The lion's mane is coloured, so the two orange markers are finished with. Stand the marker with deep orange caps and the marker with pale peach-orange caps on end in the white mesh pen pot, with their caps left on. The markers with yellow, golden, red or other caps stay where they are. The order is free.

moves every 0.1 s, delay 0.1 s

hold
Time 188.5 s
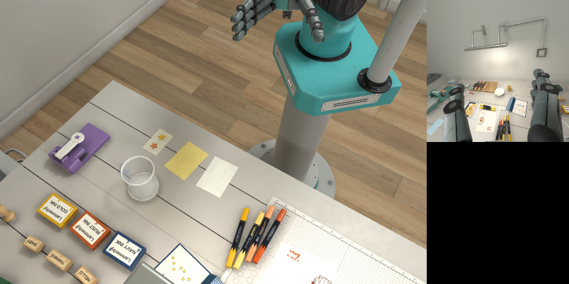C556 R524594360471509405405509529106t500436622i519562623m500562623r481562623

Ri500502499r500502499
Ri500509496r500509496
Ri500512494r500512494
Ri500520488r500520488
hold
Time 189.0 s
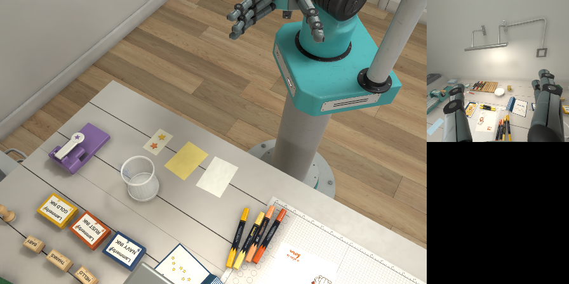C556 R524594360471509405405509529106t500436622i519571619m500562623r481571619

Ri500512491r500512491
hold
Ri500503497r500503497
hold
R502507497502500499500t500504500m500496500
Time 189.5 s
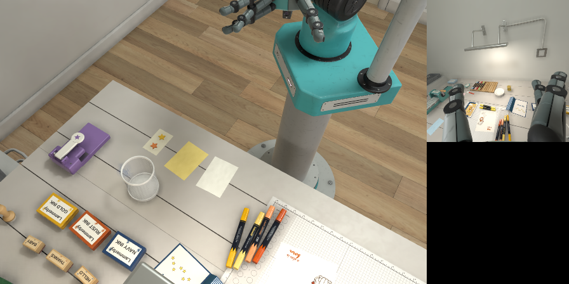C556 R524594360471509405405509529106t500436622i519584610m500562623r481584610

R505517492505501499500t500507500m500493500
R507527489508501498500t500510500m500490500
R507535488510501497500t500511500m500490500
R507539489511502497500t500510499m500489499
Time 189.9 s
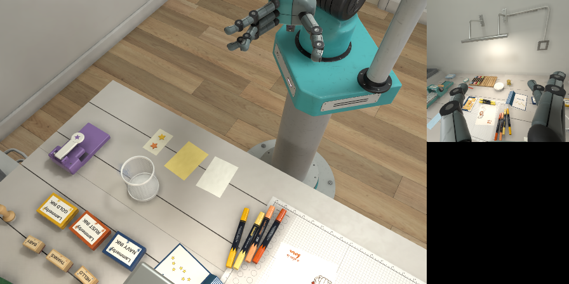C556 R526603356471518406405509531096t500444622i519583611m500554624r481583611

R507540489512502497500t500508499m500489499
R506540490512501497500t500506500m500489500
R505541491512501496500t500506500m500490500
R505541492511502497500t500506500m500489500
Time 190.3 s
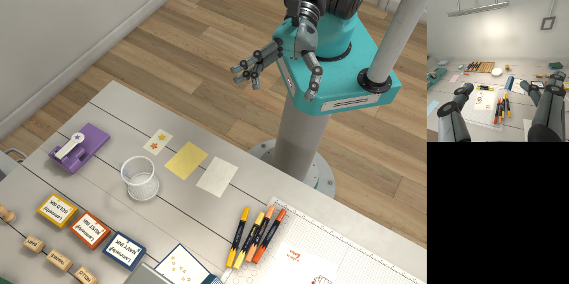C556 R528621352470535411406508535074t500452622i519583611m500541623r481583611

R505541492511502497500t500508500m500488500
R504541492512502497500t500509500m500488500
R504541493512502497500t500509500m500488500
R505542493512501497500t500508500m500488500
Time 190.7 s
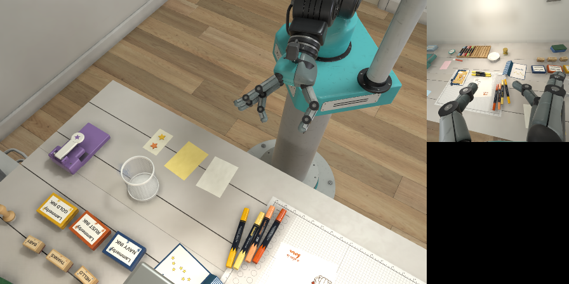C556 R530639348470551419408506538054t500460622i519583611m500529623r481583611

R504541493511501497500t500508500m500489500
R503541493511502496500t500507500m500495500
R504541493511502496500t500508500m500495500
R504541493511502497500t500510500
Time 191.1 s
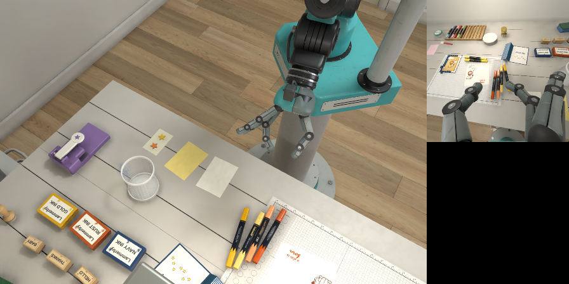C556 R532657345471565430409504541036t500468622i519583611m500518623r481583611

R503542494512501497500t500512500m500498500
R503542494512501497500
R503542495511502497500t500504499i500502498m500494498r500502498
R503542495511502497500t500502499i500503497m500499500r500503497
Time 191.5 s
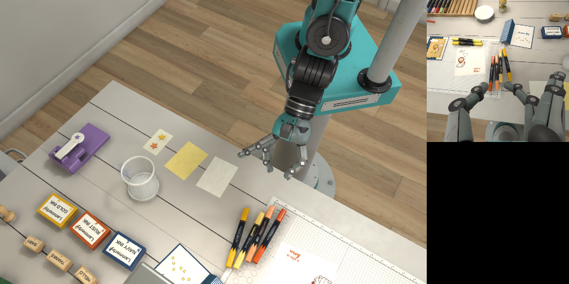C556 R533676343473577443410501544023t500478622i519583611m500516623r481583611

R502542495511501497500t500504499m500501500
R502542495511501497500i500503497m500498499r500503497
R502542496511502497500t500507498i500501499m500492497r500501499
R501537497509502498500t500502500i500503497m500501500r500503497
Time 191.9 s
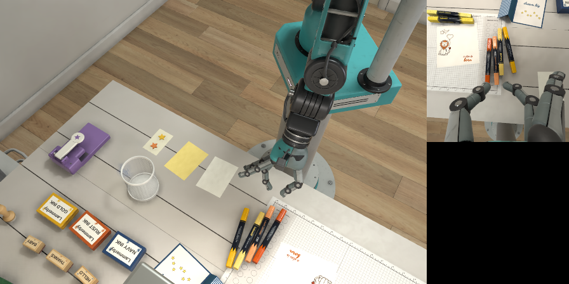C556 R534694341476587457411498546018t500481621i519583611m500514622r481583611

R501530499t500501500m500499500
R500519500501500499500i500502498m500506502r500502498
R500508500t500500501
Ri500504496r500504496
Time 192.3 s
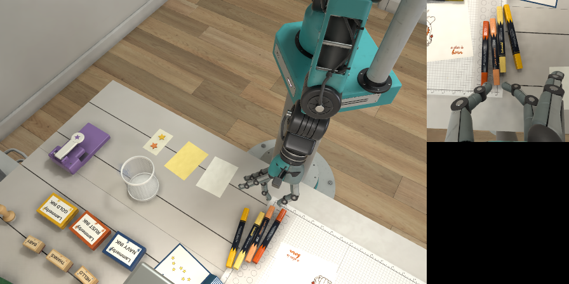C556 R535705340477590463412497547016t500483621i519582612m500513622r481582612

hold
hold
R499503498
R499509496
R499513495500499501500
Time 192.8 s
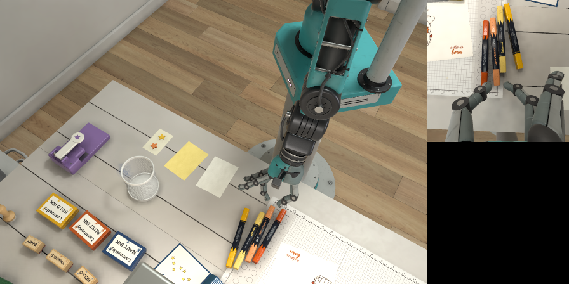C556 R535706340477590462412497547018t500483622i519582612m500516623r481582612

R499514495
R499511496
R499507498
R500505500
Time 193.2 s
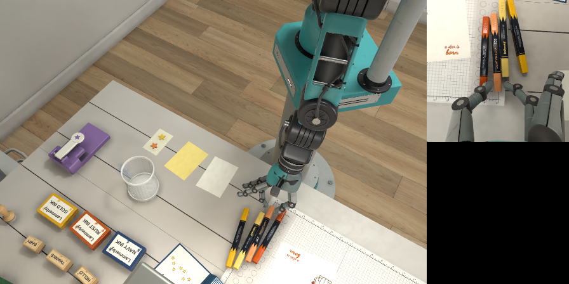C556 R534711338477590462411496546018t500483622i519582612m500516623r481582612

R500505500
R500506500
R500507500
R500507500
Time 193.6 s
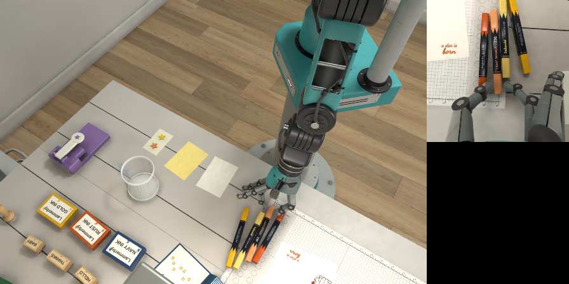C556 R534714338477590462411496546018t500483622i519582612m500516623r481582612

R500505500
R502503499499502500500
R506501497499506500500
R509500494500510500500
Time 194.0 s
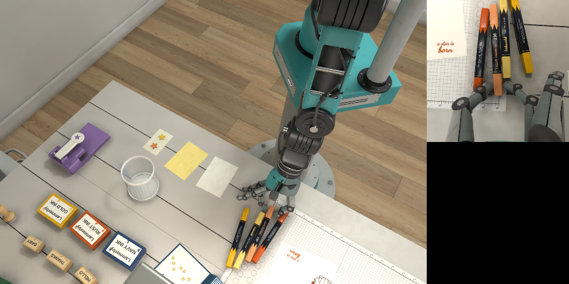C556 R534716338476589462412496547018t500483622i519582612m500516623r481582612

R510500492500512500500
R507500491500510500500
R501500490500506500500
R495500489
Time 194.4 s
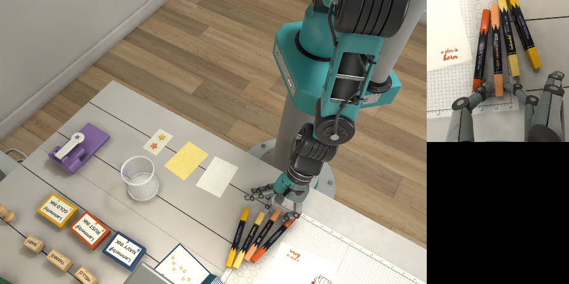C556 R538716335471589466420497560018t500483622i519582612m500516623r481582612

R492500488
R492501490
R494501494
R497501497
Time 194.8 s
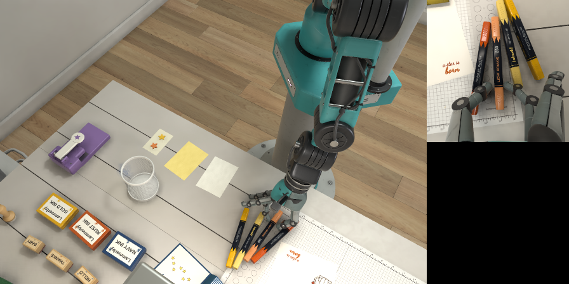C556 R535716330470589466421497561018t500483622i519582612m500516623r481582612

hold
Rt500499500
hold
Rt500499500
Rt500504500m500497500
Rm500495500
hold
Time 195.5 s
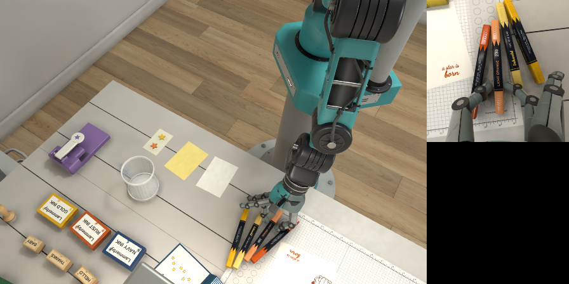C556 R534716329470589466421497561016t500484622i519582612m500515623r481582612

Rt500505500m500495500
Rt500503499i500504497m500495498r500504497
Rt500508496i500502499m500487494r500502499
Rt500513493i500498501m500479489r500498501
Rt500512495i500494504m500483492r500494504
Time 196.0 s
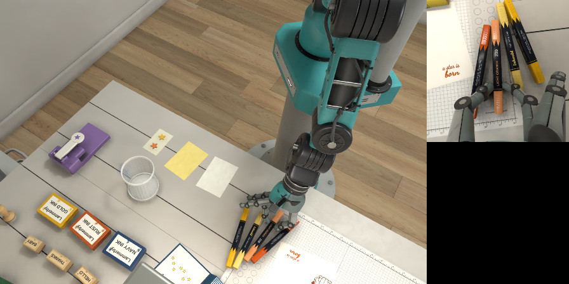C556 R534716329470589466421497561011t500486622i519584611m500512623r481584611

Rt500507498i500494505m500490496r500494505
Rt500505498i500496503m500492497r500496503
hold
hold
R499492500i500499500r500499500
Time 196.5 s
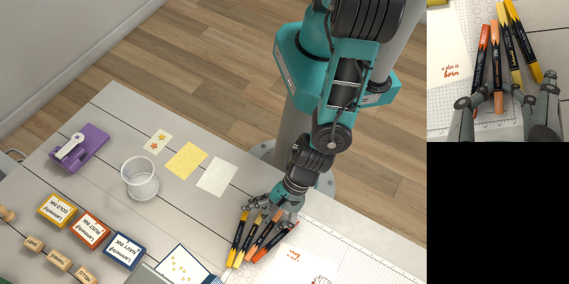C556 R534716329470589466421497561011t500487621i519576617m500512623r481576617

R499483500501499500500
R496474501505495501500
R493468501509490502500i500496502r500496502
R489465502512487503500i500494503r500494503
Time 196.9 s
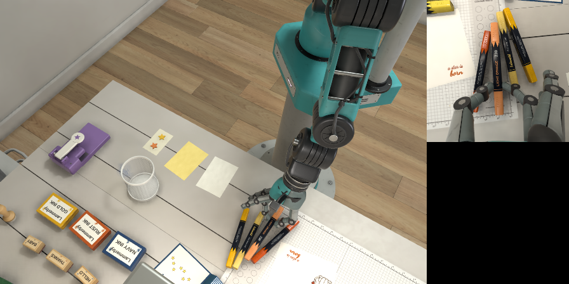C556 R534710330471590468419494558011t500487621i519574617m500512623r481574617

R486466503513486503500
R483468504513486503500i500495503r500495503
R480470505513486504500
R478471506514486504500
